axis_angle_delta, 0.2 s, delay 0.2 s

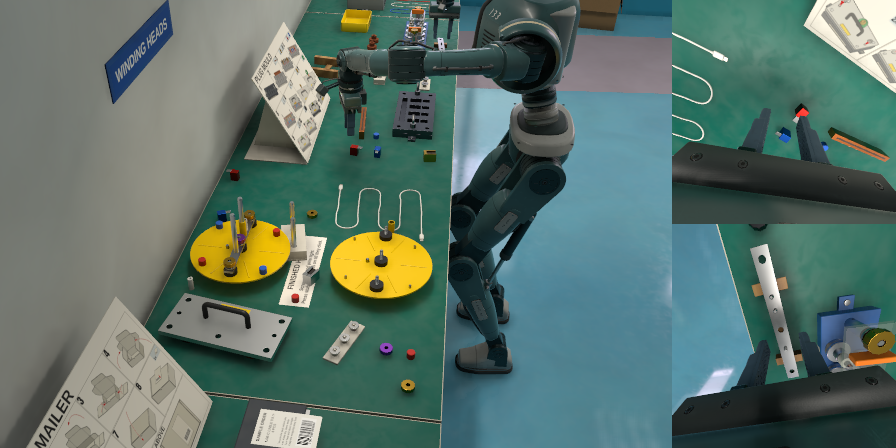R 253 -691 74, 1 1 -100, 100 9 1, 40. L 492 133 117, 0 1 -100, 29 -96 -1, 36. Base. Camera 255 1925 1135, 12 -79 -60, -99 -15 0

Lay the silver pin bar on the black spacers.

right position: -0.4 0.2 -4.6; rotation: -0.15 0.99 0.00 0.5
